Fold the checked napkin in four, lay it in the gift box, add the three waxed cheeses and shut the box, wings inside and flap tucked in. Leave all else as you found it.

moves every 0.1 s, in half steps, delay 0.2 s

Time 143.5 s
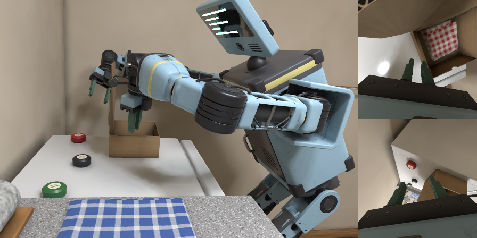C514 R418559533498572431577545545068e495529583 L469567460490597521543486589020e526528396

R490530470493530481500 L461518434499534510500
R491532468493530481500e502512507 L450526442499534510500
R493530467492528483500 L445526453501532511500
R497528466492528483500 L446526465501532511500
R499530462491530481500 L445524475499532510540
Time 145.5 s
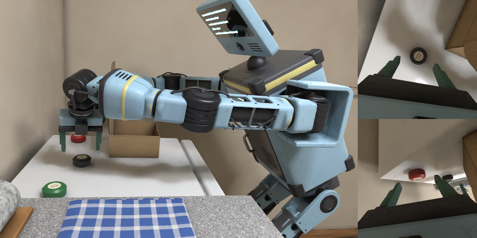C514 R414582505473564428594501466085e495541584 L434580443488594532594500534086e517535417

L495550517
R500500500498500499500 L496544513
L497532510
L498516506
hold
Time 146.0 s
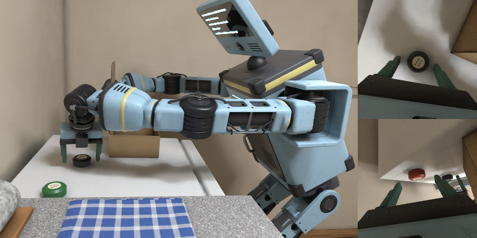C514 R414582505474564428594500466085e495541584 L433592446488594532594500534086e516540420

hold
L500500500500500500460
L500500500500500500460
L500500500500500500460
L500500500500500500473
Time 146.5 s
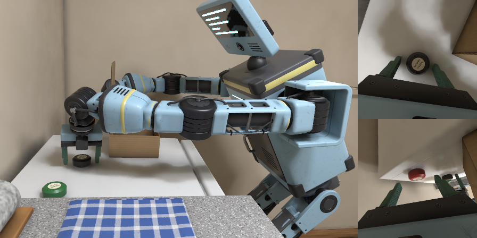C514 R414582505474564428594500466085e495541584 L433593447488594532594500534074e516541420

hold
hold
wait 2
L501488496
L504474495
L515458492500498500500e512478458
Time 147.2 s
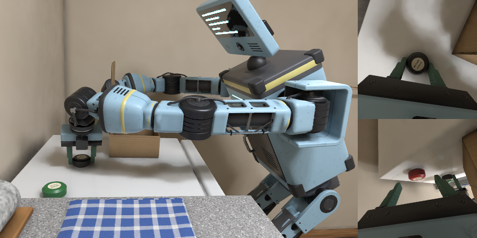C514 R414582505474564428594500466085e495541584 L433593447488594532594500534054e516541420

L528452489500496500500
L544468486502492501500
L555486489504488501500
L561496491504486499500
L571496492504482499500
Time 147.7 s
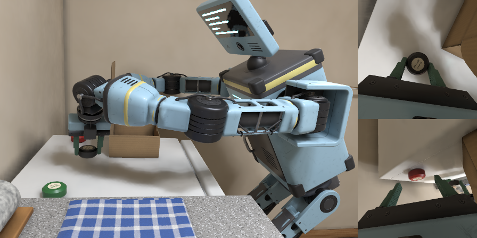C514 R414582505474564428594500466085e495541584 L440584444486594531592501539054e520537407

L583496493506480502500e561504414
L577478514506480502500
L559454547506482502500
L544440569504482501500
L537436573504480499500
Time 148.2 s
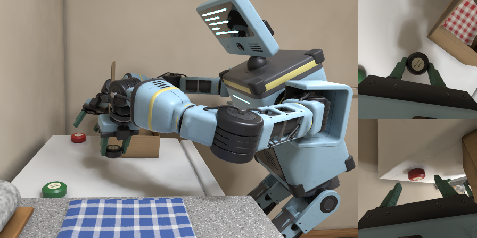C514 R414582505474564428594500466085e495541584 L460579445478592532584501555054e534539385

L526444581504480499500
L513460591504480499500e467470542
L497484595501476498500e458476559
L481504594497474497500e450480579
L469522593495476494500
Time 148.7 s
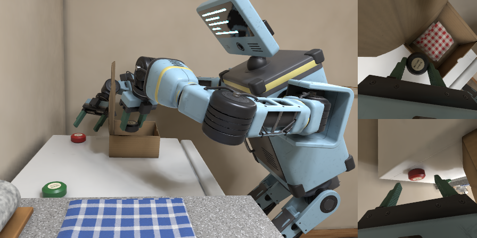C514 R414582505474564428594500466085e495541584 L467566467472591530572499570054e530531389

L463532591495478496500
L464542581495478496500
L467542570496480499500
L477546551498486499500
L484550533
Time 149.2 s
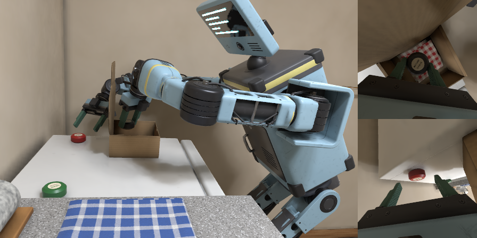C514 R414583505474564428594500466085e495541584 L459573491471594519554500584054e518530414

L492554514500498500500e495522517
L496556505e498522506
L498548499
L500536500500500500512
L501524498
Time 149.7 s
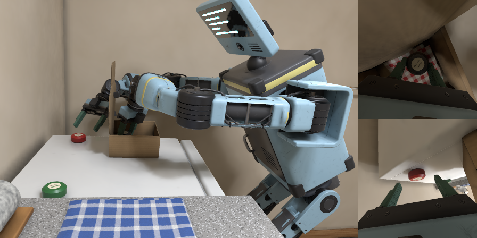C514 R414582505474564428594500466085e495541584 L456588498470594517550500587054e515536424

hold
L500502500
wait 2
L500498500
L500486500
L500468500
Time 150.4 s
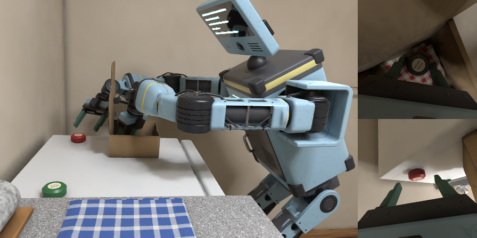C514 R414582505474564428594500466085e495541584 L456592498470594517550500587066e515539424

L503444497
L510428486
L527426464498498506500e510454457
L540440441495496511500e520460431
Re500492500 L543452419494494513500e531468415
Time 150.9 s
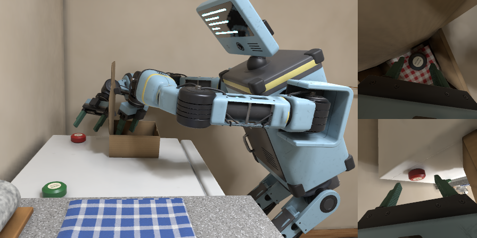C514 R414582505474564428594500466085e495541584 L457580497470594517550500587066e515533423

L536466406495492511500e539478409
L520476397498484506500e541488416
L507488390500476500500e540498426
L493488390501470496500e539496437
L486494390504470495500
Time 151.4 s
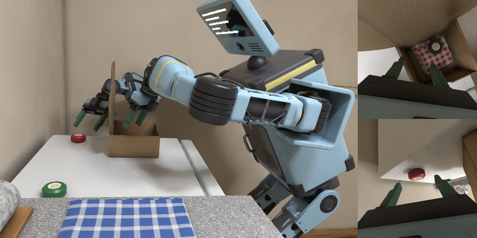C514 R414582505474564428594500466085e495541584 L466568474460591510542508590066e524526401

L480500390503470497500
L474504390503470497519
L466508394504470495500
L461512399504470495500e516504482
L456520402504470495500e507504492
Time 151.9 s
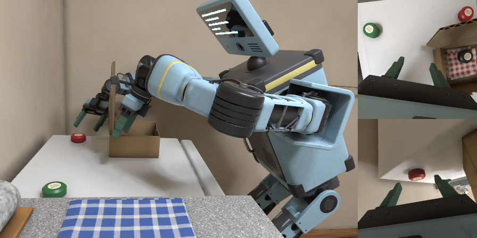C514 R414582505474564428594500466085e495541584 L462567447460592502518505598067e534527386

L449524404504470493500e494506505
L443530410505470491500
L439532417502470492500
L442534427502472492500
L448528435504474495500
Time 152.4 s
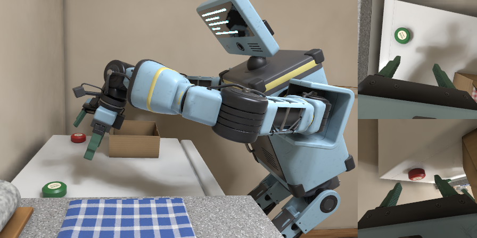C514 R414582505473564428594500466085e495540584 L448573417468595495487501599085e534529385

L460522453501480496500
L474514469501488498500
L487506488500494500500
hold
hold
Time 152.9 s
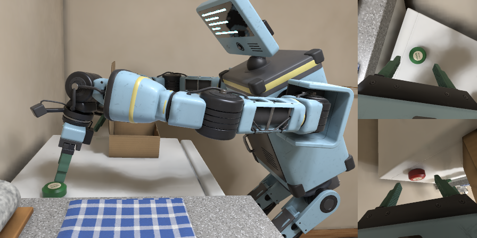C514 R414582505474564428594500466085e495540584 L435580402475597492467500594085e526532396

L500500500
hold
L496512501
L494524500
L490542499
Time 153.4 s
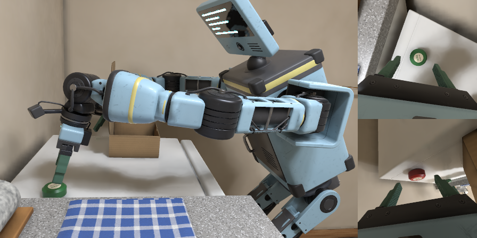C514 R414582505474564428594500466085e495540584 L435580401475596491466500594085e525532397

L488552499
L490546499
L492532500
L496518499
hold
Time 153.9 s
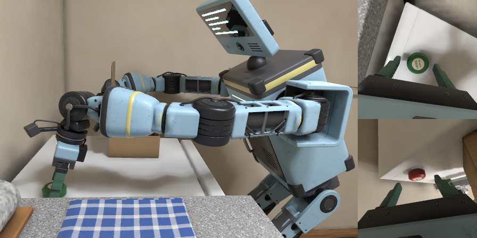C514 R414582505474564428594500466085e495540584 L432591401475596491466500594085e523537400

hold
L500500500500500500460
L500500500500500500460
L500500500500500500460
hold
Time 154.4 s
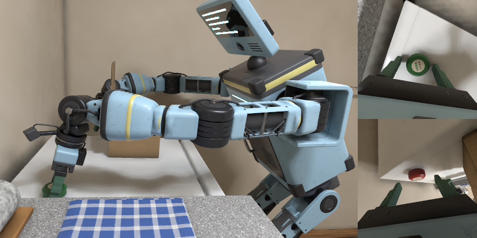C514 R414582505474564428594500466085e495540584 L432593401475596491466500594073e523539401

L500500500
hold
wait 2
L502486501
L505472504
L513454512e510472480
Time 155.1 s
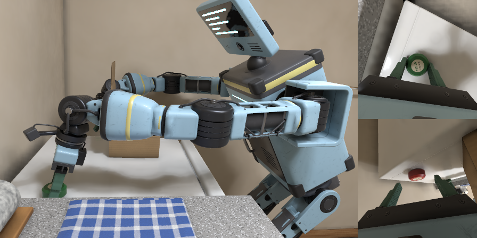C514 R414582505474564428594500466085e495540584 L432593401475596491466500594054e523539401

L523450528502502501500e520470468
L537460551503504503500
L551476569505504506500
L560484580505504506500
L560484586507506506500
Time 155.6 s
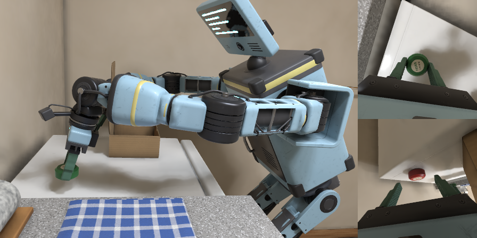C514 R414582505474564428594500466085e495540584 L437583407473596492467499594054e527533394

L559480590505508506500e522490475
L559474590503510505500
L557466590500516506500
L551462588498520506500
L548460591496522505500
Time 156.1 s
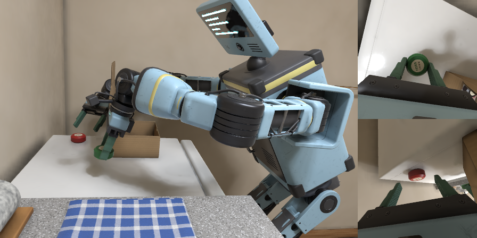C514 R414583505474564428594500466085e495541584 L454577430467594497474493596054e534531385

L545460595494522507500e482470526
L538470597493522504500
L533484601494522498500
L523498607496520491500
L516510609498518485500
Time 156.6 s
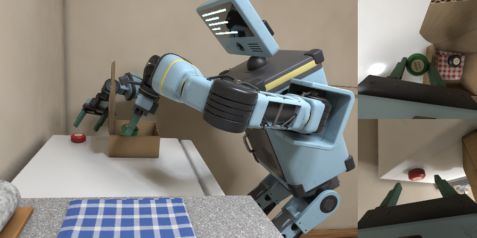C514 R414582505474564428594500466085e495541584 L468566458461592501496497600054e530525390

L510522607497516482500e455500591
L505530606496514484500e459504596
L500534600496514484500e466512596
L501538590499514483500e474516590
L501544567499510489500e482520568
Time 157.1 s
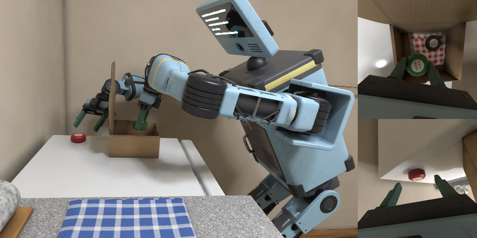C514 R414582505474564428594500466085e495541584 L472571487475597503511500599054e519525413

L499548539499504496500e491524539
L499556516501502498500e496530515
L498554508
L500550500
L500540500500500500513
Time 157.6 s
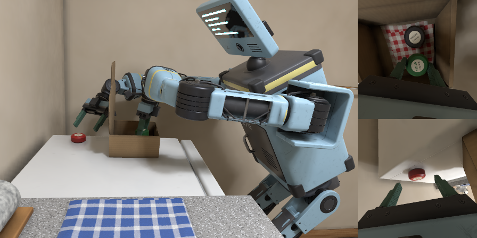C514 R414582505473564428594500466085e495541584 L472584500483598503518500598054e514531429

L498520499
hold
hold
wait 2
R496508491 L500486500
R492518479 L501470498
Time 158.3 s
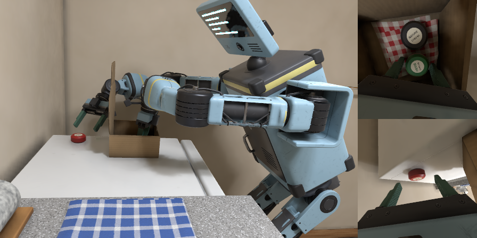C514 R414582505474564428594500466085e495541584 L472592500483598503518500598067e514536429

R487528465 L501446496
R483534458 L501430488500502500500
R486530463 L502428473499512502500e508456471
R489522474502500501460 L505438456501522502500
R493510488502500501460 L507446440502530501500
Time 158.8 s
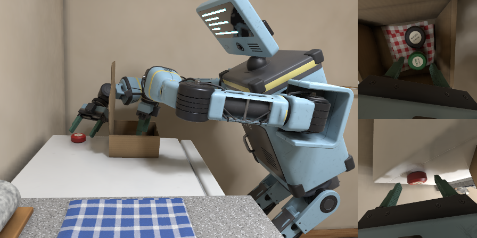C514 R411588499474564428594500466085e493544575 L472581499483598503518500598067e515531428

R499506496500500500460 L506450429502534501500
R500500500500502500473 L502444428502534501500
L497436430501536502500
L493430438501536502500
L489426445502536501500
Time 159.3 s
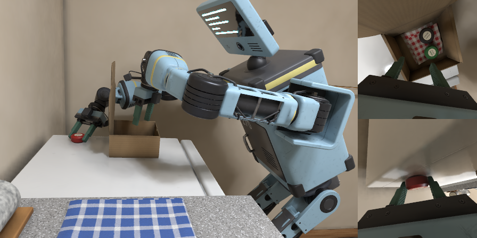C514 R410591495474564428594500466053e493546569 L473565483483598510545499590067e519524411

L485420452502536501500e515464484
L483416458501536502500
L478416460501536502500
L476428462501536502474
L471440464501536502500
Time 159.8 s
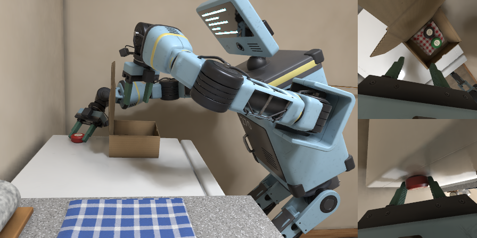C514 R410591495474564428594500465053e493546569 L469544468485597518572498569067e524516403

L468454466501534502500
L463474468501534502500
L458492471499536502500
L457504475499534504500
L461508478499530504500
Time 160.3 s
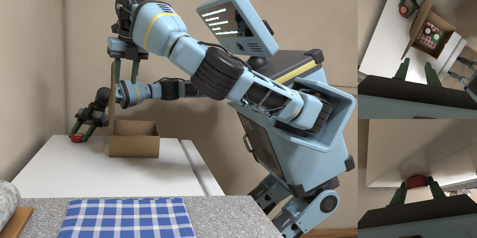C514 R410591495474564428594500465053e493546569 L460529458491597524591499541041e524511408

L473508484499522502500
L484506489499512502500
L493502494499506502500
L498500499
hold
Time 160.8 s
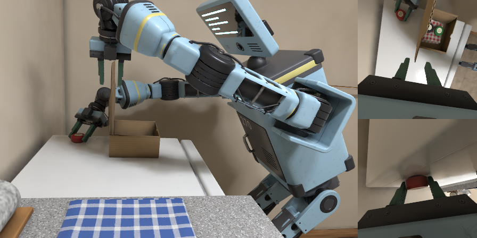C514 R410591495474564428594500465053e493546569 L452530453495597525598500518041e521510417

hold
R502490509
R505476518
R509460532
R515450542500498500500
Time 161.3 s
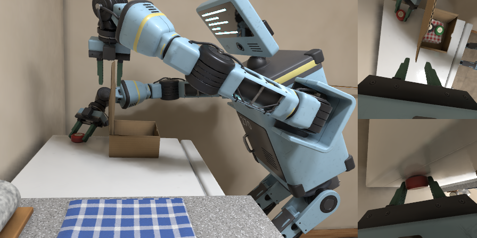C514 R410590496474564428594500466053e493546570 L452530453495597525599500517041e521510417

R519442556505492497500
R521436564510486493500
R521432571513482491500e503450524
R524428576513480491500
R525426578514478489500
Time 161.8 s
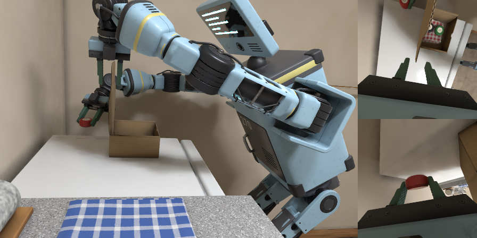C514 R414578507477567429595500469053e495537583 L452530453495597525599500517041e521510417

R525426578515478490500
R531424574517478490500
R540422570518476489500
R553422561518476487500
R563424548519476485500
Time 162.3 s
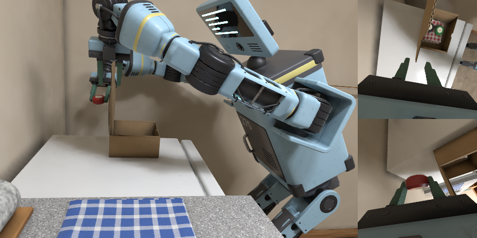C514 R422556529498578437599494489053e496524586 L451530453495597525599500517041e521510417

R579430527520478483500e514450508
R593440504518476482500e518454518
R600454486519476485500
R599470468519474491500
R594488450517474499500
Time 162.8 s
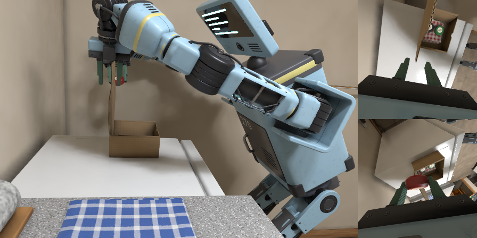C514 R441537539521586453598481508053e500512588 L452530453495597525599500517041e521510417

R585504437515474504500
R569526427513476506500e498490485
R551544419507482506500e491498474
R531560415493496508500e489518488
R518568411481508509500e491534504
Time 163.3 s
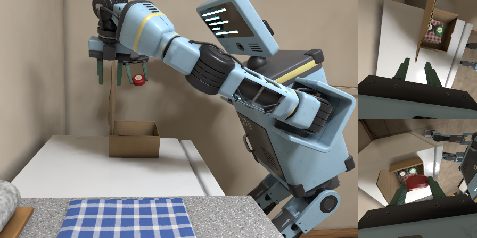C514 R464536525529592473594478527053e502507590 L452530453495597525599500517041e521510417

R508572417474512509500e488542505
R501574419474512509500e487544500
R497576418477510508500e486542490
R495578417479510508500
R494576427479512508500
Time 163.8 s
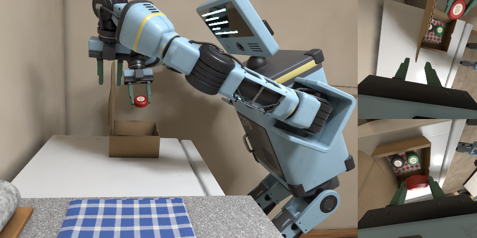C514 R468554502520589459596490525053e499515589 L452530453495597525599500517041e521510417

R495570440479510508500
R497564460486506504500
R499560477
R498558491e497524495
R499556498e499520498
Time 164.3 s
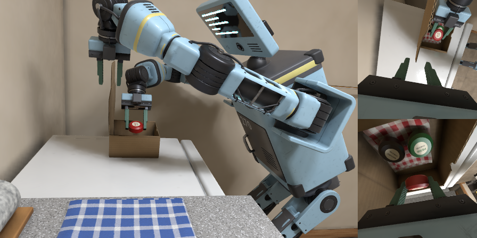C514 R467574485511582444598500518053e495527585 L452530453495597525599500517041e521510417

R498546499
R500536500499500502513
R500520500
R500506500
hold
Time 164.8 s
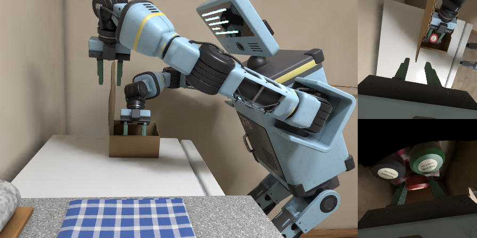C514 R467588484510582443598500518054e495533584 L452530453495597525599500517041e521510417

hold
hold
R500486500
R500470500
R504446501
R507434504500498500500
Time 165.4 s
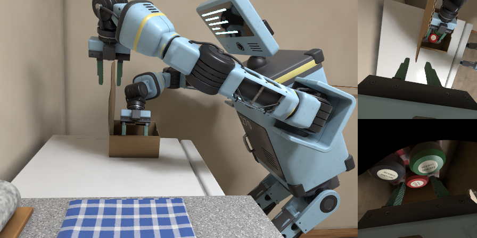C514 R467587483510582443598501517066e495533584 L452530453495597525599500517041e521510417

R507450504501488504500
R507476504499478510500
R508492502498470514500e500500500
R505496504498468514500e499498496
R505496504498468514500
